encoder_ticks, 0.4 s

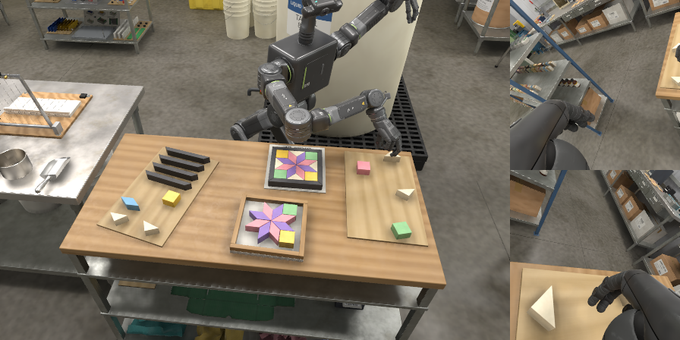R joints 93 29 -82 103 55 -83 69, 538 -57 97, 0 -1 -100, 100 8 0, 47, tips 15 16 124, 24 78 126, 7 78 126, -10 40 66, -21 39 59. L joints 163 62 -86 107 115 -115 51, 267 291 451, 0 0 -100, -100 0 0, 96, tips 15 12 123, 21 -106 124, 4 -106 125, -13 -107 122, -28 -104 102. Torso joints 241. Base. Camera 1071 -1228 1100, -54 48 -69, 67 74 -1
3101,2375,1112,3216,2673,1098,2832,47,15,16,124,24,78,126,7,78,126,-10,40,66,-21,39,59,3906,2753,1073,3263,3359,735,2630,96,15,12,123,21,-106,124,4,-106,125,-13,-107,122,-28,-104,102,241,0,0,2048

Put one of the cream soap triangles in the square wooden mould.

3077,2273,1091,3133,2645,1156,2800,47,14,16,124,24,78,125,7,78,126,-10,41,66,-22,40,59,3905,2753,1073,3265,3359,736,2632,96,15,12,123,21,-106,124,4,-106,125,-13,-107,122,-28,-104,102,241,0,0,2048
